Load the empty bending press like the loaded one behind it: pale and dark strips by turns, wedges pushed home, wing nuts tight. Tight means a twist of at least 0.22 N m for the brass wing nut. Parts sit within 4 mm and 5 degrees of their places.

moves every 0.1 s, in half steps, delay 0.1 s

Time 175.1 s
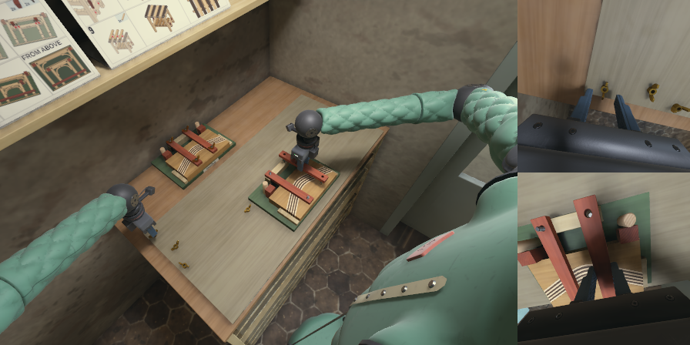C553 R533703408499600500564501577027e659639414 L394715351500600500579500439040e386598239

R501508498503500499500 L505516497
R501514498503500499500 L503524497
R501516498 L501526498
R501520498 L501524498e506516521
R501522498 L501520498e505512523
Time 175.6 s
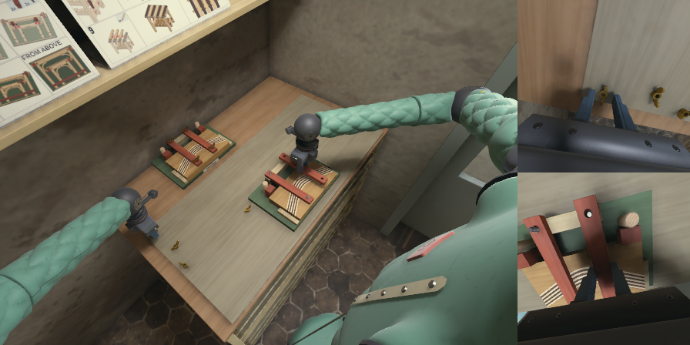C553 R533706408501600501564499577027e659640413 L394721351500600500578500438032e387601241

R501522498 L501514498
R501520496 L501508496
R501510496 L501500498
R501502498
hold
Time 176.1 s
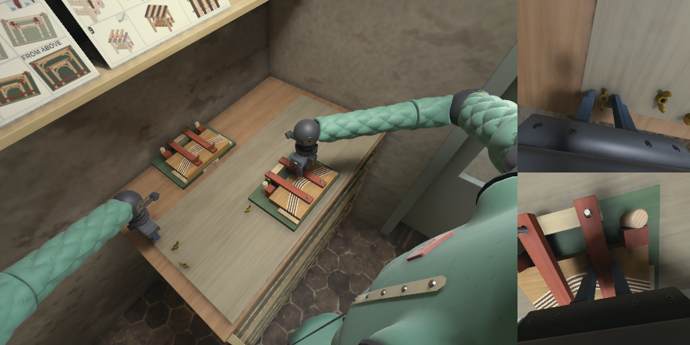C553 R533711408501600501564499577027e658642412 L394723351500600500578500438032e387602242

hold
hold
hold
L501498496
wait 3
R501500498500500500513 L501498498500500500468
hold
hold
L501496498
